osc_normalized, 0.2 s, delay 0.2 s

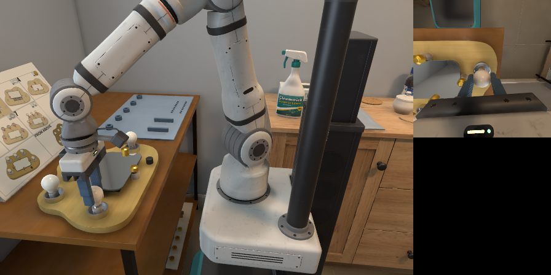R 401 239 858, -1 1 -100, -9 100 1, 38. Base. Camera 81 702 1261, 12 -88 -46, -99 -13 0

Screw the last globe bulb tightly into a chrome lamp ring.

[0.001, 0.003, -0.001, -0.003, -0.002, -0.708, 0.46, 0.000, 0.000, 0.000]
